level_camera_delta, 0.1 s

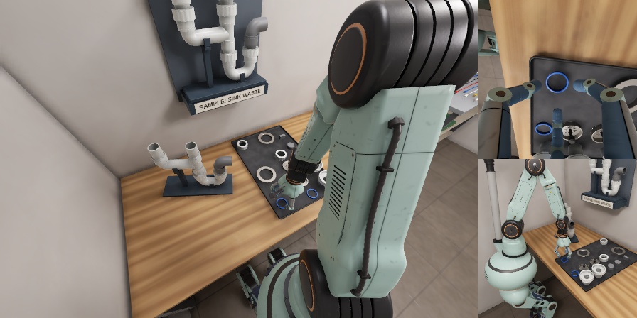R 193 650 317, 0 100 -1, -5 1 100, 58, tips 0 -37 146, 32 19 147, -32 19 146. Base. Camera 708, 0 78 63, 100 0 0

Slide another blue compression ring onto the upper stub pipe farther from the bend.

R500507499500500500501t500500500i500500500m500500500 B500500500
